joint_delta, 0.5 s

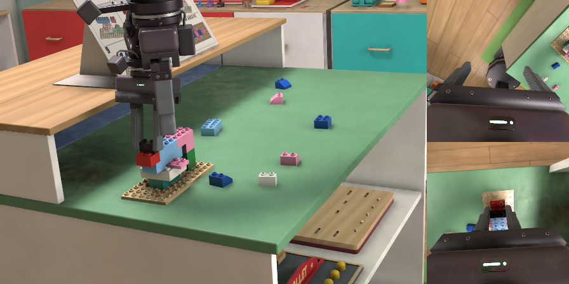R joints 86 1 -104 42 -67 14 61, 613 3 101, 6 20 -98, 96 -28 0, 31. L joints 125 46 -128 97 -76 22 151, 492 283 246, 0 0 -100, 26 -97 0, 110. Torso joints 719. Base. Camera 241 1167 519, 20 -92 -33, -98 -18 -8

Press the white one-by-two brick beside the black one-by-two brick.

R503504503509498496504515 L501501500501499500500500 B500500500
